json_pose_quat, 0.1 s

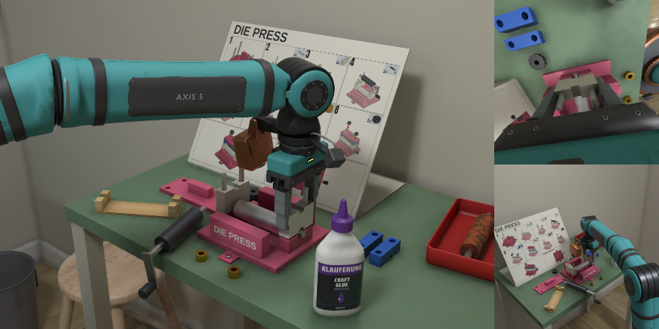R 589 -445 76, 0 0 -100, -97 26 0, 69. Camera -274 -767 578, 82 40 -41, 43 -90 -1
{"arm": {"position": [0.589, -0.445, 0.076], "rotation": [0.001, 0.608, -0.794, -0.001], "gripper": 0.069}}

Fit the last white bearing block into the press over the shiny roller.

{"arm": {"position": [0.590, -0.445, 0.072], "gripper": 0.060}}
